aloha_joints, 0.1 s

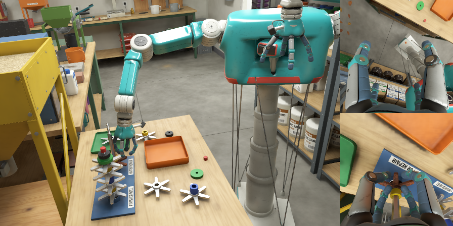R joints 44 81 -76 75 89 -50 3, 423 -618 921, 12 -11 -99, 99 5 11, 34, tips 0 -24 123, 24 0 123, 0 24 123, -23 0 123. L joints 111 24 -68 75 -70 101 -13, 418 -18 1305, 0 0 -100, 0 -100 0, 126, tips 0 73 123, 73 0 123, 0 -73 123, -73 0 123. Torso joints 592. Base. Camera 1358 -209 1597, -87 -19 -46, -17 98 -8
[1.933, 0.424, -1.193, 1.308, -1.223, 1.761, -0.225, 1.00, 0.000, 0.073, 0.123, 0.073, 0.000, 0.123, 0.000, -0.073, 0.123, -0.073, 0.000, 0.123, 0.775, 1.414, -1.329, 1.303, 1.558, -0.873, 0.061, 0.27, 0.000, -0.024, 0.123, 0.024, 0.000, 0.123, 0.000, 0.024, 0.123, -0.023, 0.000, 0.123, 0.592, 0.000, 0.000, 0.000]

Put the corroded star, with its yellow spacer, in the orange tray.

[1.933, 0.425, -1.192, 1.309, -1.223, 1.761, -0.224, 1.00, 0.000, 0.073, 0.123, 0.073, 0.000, 0.123, 0.000, -0.073, 0.123, -0.073, 0.000, 0.123, 0.754, 1.375, -1.330, 1.256, 1.553, -0.848, 0.047, 0.27, 0.000, -0.023, 0.123, 0.023, 0.000, 0.123, 0.000, 0.025, 0.123, -0.023, 0.000, 0.123, 0.592, 0.000, 0.000, 0.000]
